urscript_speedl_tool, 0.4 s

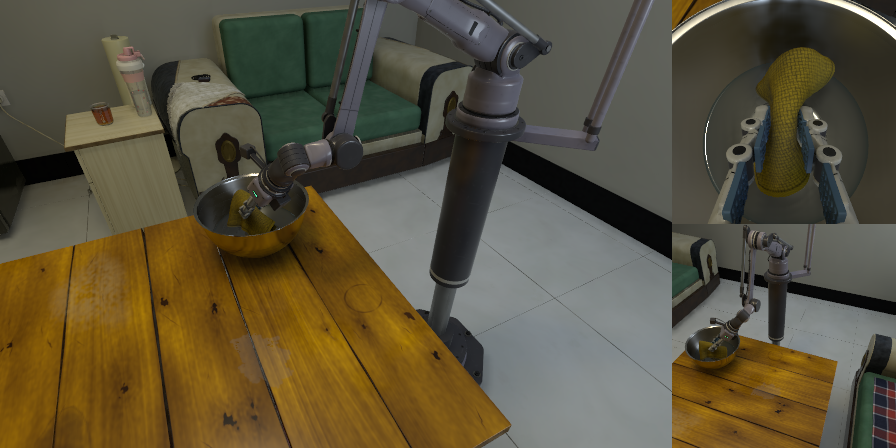R -198 502 733, -50 75 44, 66 1 75, 26. Camera 1227, 0 60 80, 100 1 0

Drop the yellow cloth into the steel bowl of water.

speedl(in_tool([0.036, -0.001, -0.041, 0.00, 0.00, 0.00]), a=5)
rq_move(68)
